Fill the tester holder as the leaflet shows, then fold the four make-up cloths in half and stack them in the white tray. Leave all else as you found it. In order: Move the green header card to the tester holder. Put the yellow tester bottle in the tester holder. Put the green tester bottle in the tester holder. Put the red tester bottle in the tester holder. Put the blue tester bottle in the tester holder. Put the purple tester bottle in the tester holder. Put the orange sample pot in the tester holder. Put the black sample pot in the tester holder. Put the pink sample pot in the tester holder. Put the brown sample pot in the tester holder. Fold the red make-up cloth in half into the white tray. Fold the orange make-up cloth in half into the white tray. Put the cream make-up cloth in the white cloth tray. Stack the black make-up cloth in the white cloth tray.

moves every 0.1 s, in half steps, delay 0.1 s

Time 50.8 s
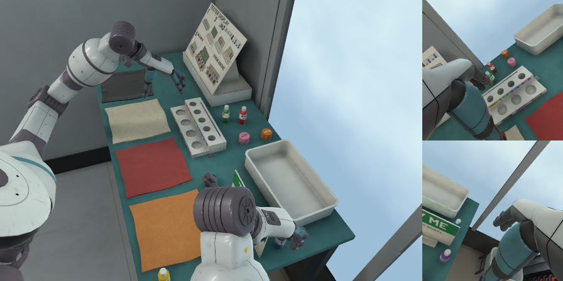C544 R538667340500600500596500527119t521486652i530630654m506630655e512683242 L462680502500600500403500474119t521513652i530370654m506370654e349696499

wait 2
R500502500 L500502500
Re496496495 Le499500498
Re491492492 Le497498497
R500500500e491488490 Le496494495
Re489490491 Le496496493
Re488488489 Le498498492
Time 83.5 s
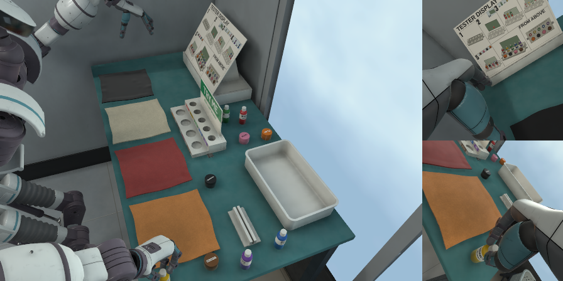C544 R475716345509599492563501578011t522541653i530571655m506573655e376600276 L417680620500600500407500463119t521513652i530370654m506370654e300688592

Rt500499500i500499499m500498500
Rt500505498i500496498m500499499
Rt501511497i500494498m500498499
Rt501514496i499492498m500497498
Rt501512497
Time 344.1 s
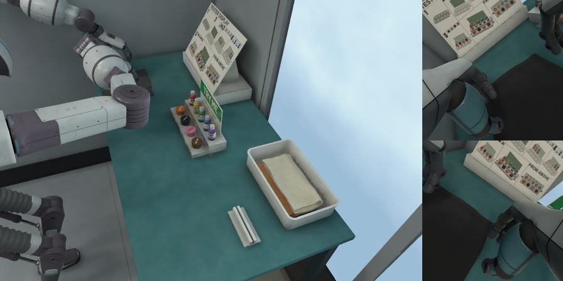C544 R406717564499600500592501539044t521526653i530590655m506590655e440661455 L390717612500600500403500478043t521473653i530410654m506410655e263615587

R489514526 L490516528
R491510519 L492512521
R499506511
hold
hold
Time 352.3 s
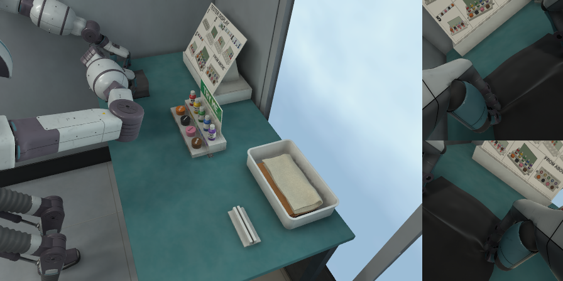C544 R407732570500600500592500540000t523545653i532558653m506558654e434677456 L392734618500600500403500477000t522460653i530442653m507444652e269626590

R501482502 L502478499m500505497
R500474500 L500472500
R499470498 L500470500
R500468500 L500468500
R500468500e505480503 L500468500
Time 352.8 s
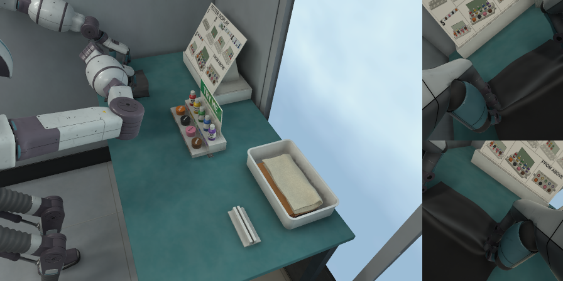C544 R407727571500600500592500540000t522547652i532558653m506558654e435675457 L392727618500600500403500477000t522460653i530442653m506445652e267622589

R500468500e505478503 L500468500
R500468500e505480503 L500468500
R500470500e503486503 L500470500
R500470500e503486503 L500468500
R500468500e505482503 L500468500
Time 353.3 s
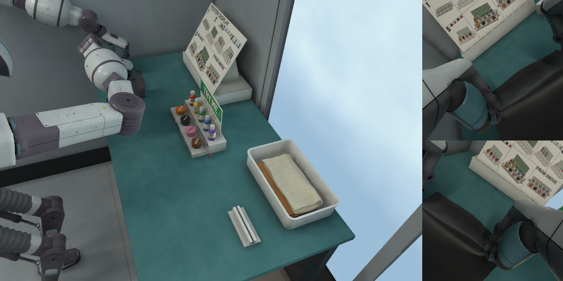C544 R407719571500600500592500540000t522547652i532558653m506558654e436670457 L392719618500600500403500477000t522460653i530442653m506445652e265619588

R502468499t503524490e509464503 L500468500
R502468499e512450505 L500470500
R502468499e511456503 L500468500
R501470498e507470502 L502470499
R501468498e509462502 L502468499
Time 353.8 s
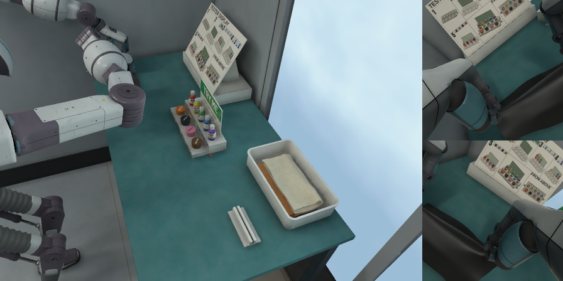C544 R407711571500600500592500540000t522547652i532558653m506558654e438661458 L392711618500600500403500477000t522460653i530442653m506445652e263616587

R504468499e511448501 L502468499
R504470499e509454502 L502470499
R504468499e508468498 L504470499
R505468496e506480498 L505470496
R507468496e508466498 L505468496
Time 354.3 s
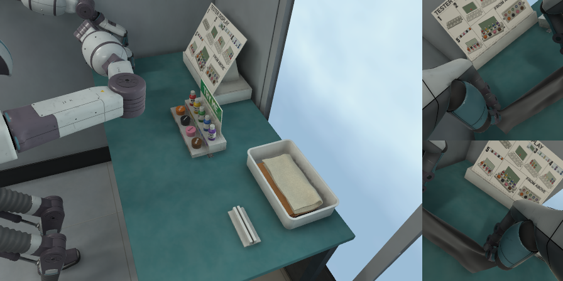C544 R408702570500600500592500540000t522547652i532558653m506558654e440651458 L393703618500600500403500477000t522460653i530442653m506445652e262614586

R507470496e508452498 L505470496
R507468496e509450495 L508468498
R507470496e505470496 L507470496
R507472496e505474496 L505474496
R506474498e503466497 L506474498
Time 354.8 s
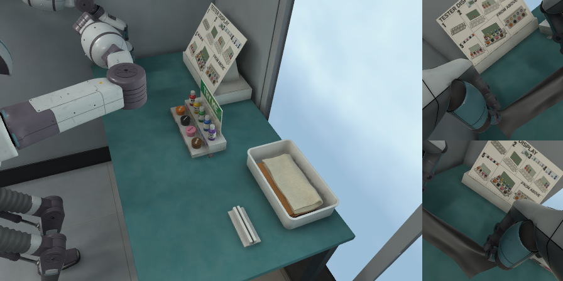C544 R410695569500600500592500540000t522547652i532558653m506558654e442642457 L395695616500600500403500477000t522460653i530442653m506445652e262613585

R503480497e503464497 L504482499
R504486499e505466494 L504484499
R502494499e503480497
hold
hold
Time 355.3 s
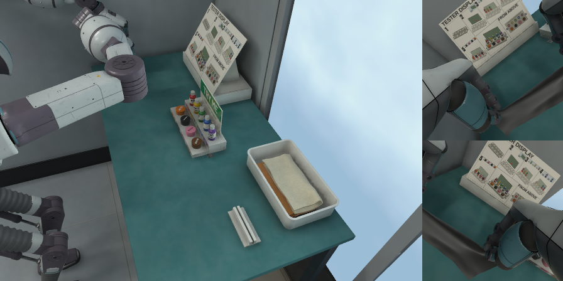C544 R410691569500600500592500540000t522547652i532558653m506558654e442635457 L396692616500600500403500477000t522460653i530442653m506445652e262614585

hold
R499500498
hold
B500499500
B500495500
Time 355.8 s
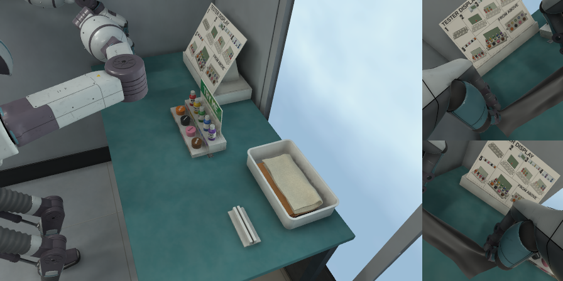C544 R410691569500600500592500540000t522547652i532558653m506558654e443635457 L396691616500600500403500477000t522460653i530442653m506445652e262614585

B500489500
B501484500
L501496496 B501479500
B501474500
B501470500
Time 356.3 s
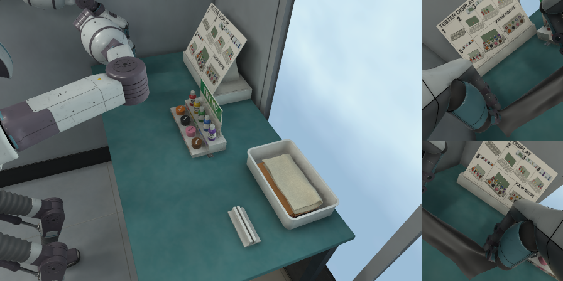C544 R413691562500600500592500540000t522547652i532558653m506558654e446635449 L398692610500600500403500477000t522460653i530442653m506445652e265614577

B502467500
B502465500
B502463500
B501461500
B501461500
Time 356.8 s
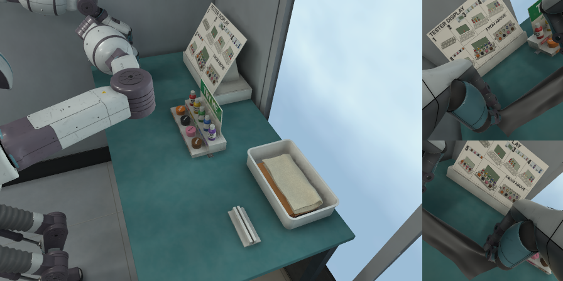C544 R421691546500600500592500540000t522547652i532558653m506558654e453635432 L406692593500600500403500477000t522460653i530442653m506445652e272614561

B501461500
B502463500
B502464501
B502467500
B501471500
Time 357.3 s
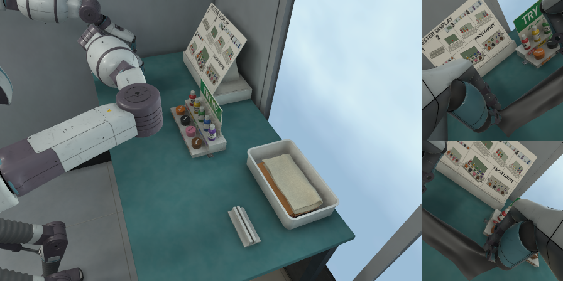C544 R428691528500600500592500540000t522547652i532558653m506558654e461635415 L413691575500600500403500477000t522460653i530442653m506445652e280614543

B501475500
B501479500
B501484500
B500489500
hold
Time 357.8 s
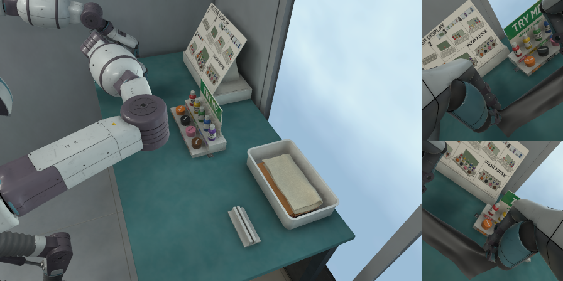C544 R433691518500600500592500540000t522547652i532558653m506558654e465635406 L418691565500600500403500477000t522460653i530442653m506445652e284614534

hold
hold
hold
hold
hold
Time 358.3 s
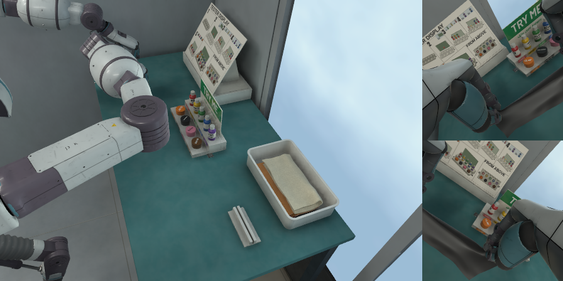C544 R432691518500600500592500540000t522547652i532558653m506558654e465635406 L417692565500600500403500477000t522460653i530442653m506445652e284614534

hold
hold
hold
hold
hold
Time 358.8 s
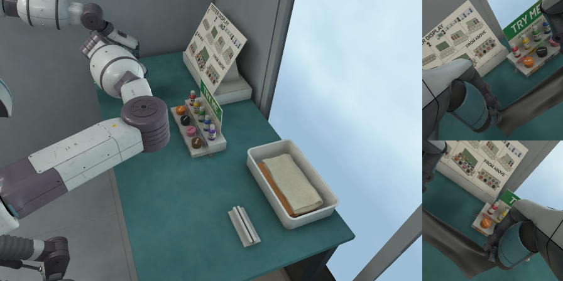C544 R432691517500600500592500540000t522547652i532558653m506558654e465635406 L418691565500600500403500477000t522460653i530442653m506445652e284614534

R505498490 L503498491
R509498481 L509498481
R516498468 L516498468
R521498458 L519496459
R525496451e532496455 L523496449
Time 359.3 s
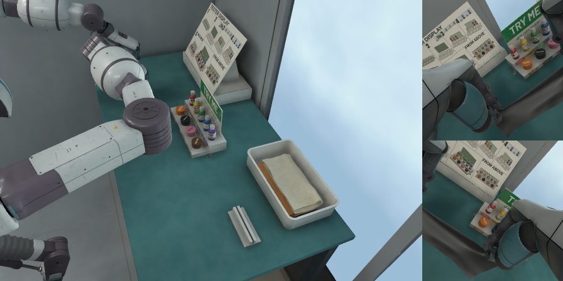C544 R435690513501600500592499540000t522547652i532558653m506558654e469636400 L420691560500600500403500477000t522460653i530442653m506445652e284614534

R528494446e537492447 L526494446500498500500
R527494444e536494446 L525496445
R527496442498498501500e531498449 L525496443
R527494444e530496447 L525494445
R527496444e530496445 L527494444
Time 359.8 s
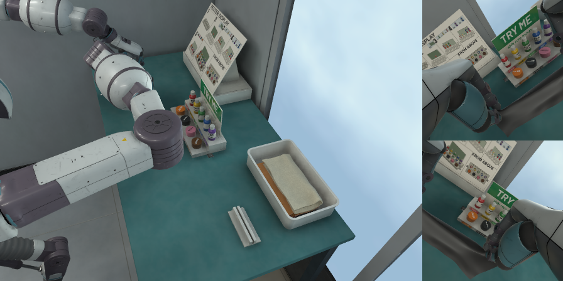C544 R442689499501600500591499541000t522547652i532558653m506558654e477634387 L426690546500600500403500476000t522460653i530442653m506445652e288618537

R527498444e528498446 L525496445
R527494444e527498444 L525494445
R527494444e527500442 L525496445500498500500
R527494444e524498441 L527496444
R527494444e522494441 L527494444
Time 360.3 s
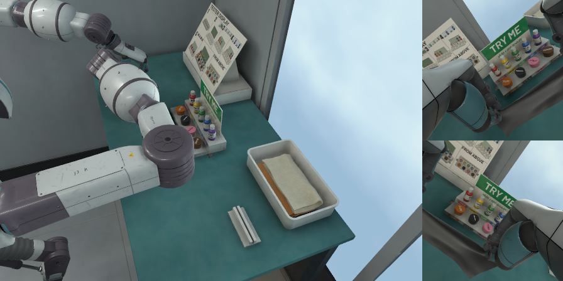C544 R448688484501600500591499541000t522547652i532558653m506558654e484634373 L433689532500600500403500476000t522460653i530442653m506445652e294628540

R527496444498498501500e522498439 L525496445
R527498444e520500440 L525496445
R527494444e517494439 L525492445
R527496444e517496437 L525496445
R529496443e515500437 L525498443501498502500
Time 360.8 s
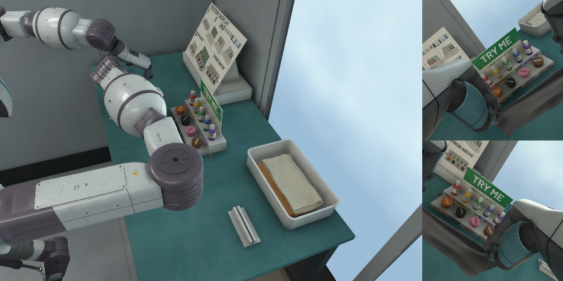C544 R455687470501600500591500542000t522547652i532558653m506558654e489633357 L439687517500600500403500476000t522460653i530442653m506445652e304642544

R529496443e514496433 L527496444
R527496444 L527494444
R527494444 L525494445500500500500
R527496442 L525496443
R527494442500498500500 L525494445
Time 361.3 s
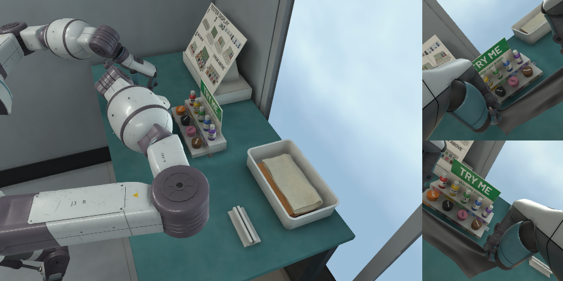C544 R463685456500600500591500542000t522547652i532558653m506558654e492633340 L446686503500600500403500475000t522460653i530442653m506445652e320658545

R527496444e504494430 L525496445
R527496444e502492430 L525496445500498500500e575542492
R527494444e498494432 L525496445e577538492
R527494444e498498430 L525494445e578534487
R527496442e496500430 L525498443e577536485
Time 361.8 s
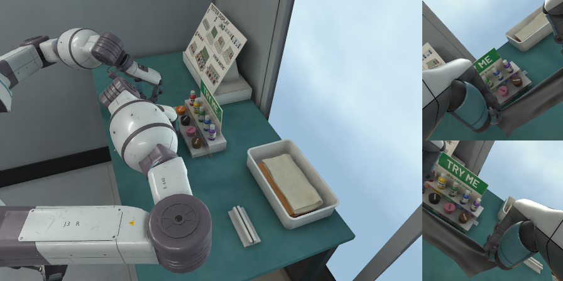C544 R469684441501600500590499543000t522547652i532558653m506558654e492633322 L453685488500600499404500474000t522460653i530442653m506445652e339669543

R529494441e493498429 L527494444e580528482
R529494443e491498428 L525496445e578528481
R527494444498498501500e489498428 L525494445e577524479
R527496444e485500429 L525496445501498502500e577520479
R527496444e485498427 L525494445
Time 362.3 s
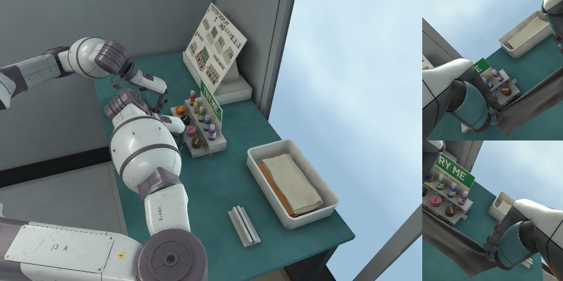C544 R476683427500600500590500543000t522547652i532558653m506558654e490633304 L459684474500600500404500474000t522460653i530442653m506445652e358676539

R527496444 L527496444
R529494443 L527496444
R531494443 L528496446
R532496445500498500500 L530494447
R532496447 L532494447500498500500e567488478
